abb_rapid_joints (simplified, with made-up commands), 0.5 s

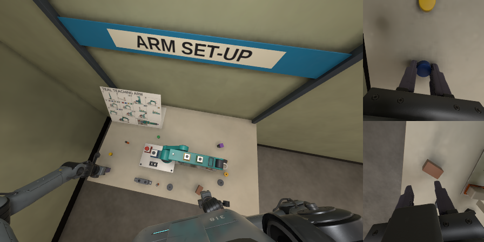R joints -14 34 -89 121 76 -76 -76, 31 -110 874, 0 0 -100, 100 0 0, 45. L joints 56 61 -123 74 -25 -2 -94, 309 515 775, 0 0 -100, -38 -93 -1, 29. Torso joints 597. Base. Camera 215 -11 1704, 36 -7 -93, -19 -98 0
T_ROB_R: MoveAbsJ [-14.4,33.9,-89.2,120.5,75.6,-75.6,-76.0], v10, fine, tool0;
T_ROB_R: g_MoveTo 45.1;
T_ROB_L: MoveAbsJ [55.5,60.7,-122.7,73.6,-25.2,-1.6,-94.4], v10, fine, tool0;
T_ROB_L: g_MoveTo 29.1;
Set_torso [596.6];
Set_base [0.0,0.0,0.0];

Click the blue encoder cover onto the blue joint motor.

T_ROB_R: MoveAbsJ [-14.5,34.0,-89.1,120.5,75.5,-75.6,-75.9], v10, fine, tool0;
T_ROB_L: MoveAbsJ [59.4,64.6,-122.4,80.4,-28.6,-4.6,-95.1], v60, fine, tool0;
T_ROB_L: g_MoveTo 17.4;
Set_base [0.1,0.0,0.0];
